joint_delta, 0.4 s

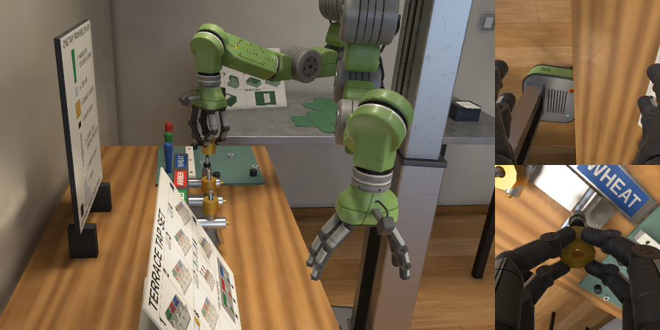R joints -39 -6 85 32 123 143 -157, 434 85 205, 0 -1 -100, 76 -65 0, 4, tips 19 -8 145, 18 11 145, -18 15 146, -18 -16 146. L joints 85 -21 83 53 116 153 -142, 115 596 188, 0 0 -100, 99 13 0, 126, tips 18 74 147, 18 -74 147, -18 -74 147, -18 74 147. Torso joints 763. Base. Camera 278 1280 648, 4 -92 -39, -100 -6 4

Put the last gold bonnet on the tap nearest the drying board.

R499504440532538450539496t499508497i501482491m501477489r501524488 L500499501500500500499500 B500500500
